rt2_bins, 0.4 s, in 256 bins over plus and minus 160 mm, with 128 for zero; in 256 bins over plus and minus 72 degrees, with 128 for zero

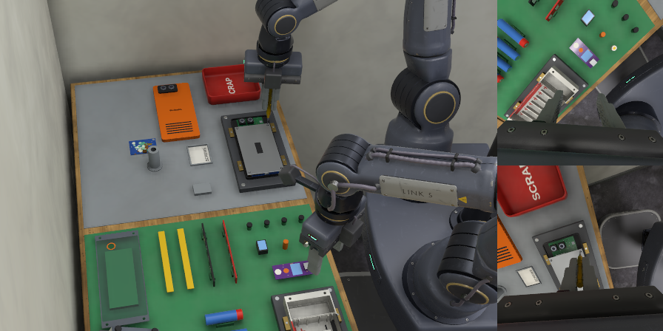R 375 -223 89, 0 0 -100, -100 6 0, 7. L 311 178 121, 0 0 -100, -68 -73 0, 54. Base. Camera 512 827 1069, -7 -67 -74, -100 5 4

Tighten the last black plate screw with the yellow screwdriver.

0 128 129 128 128 128 50 245 128 128 128 128 128 128 131 128 128 128
